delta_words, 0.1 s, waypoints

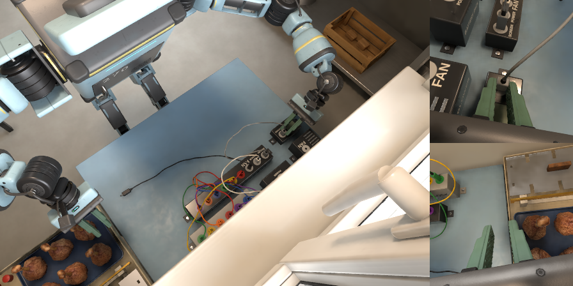R -270 794 94, 41 82 -40, -69 0 -72, 23. L 275 937 445, -54 70 -46, -65 0 76, 16. Base. Camera 991, 2 92 39, 100 -3 0

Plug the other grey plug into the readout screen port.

R away 1 tipaway 0 L up 3 tipaway 0 open 10 B500500500
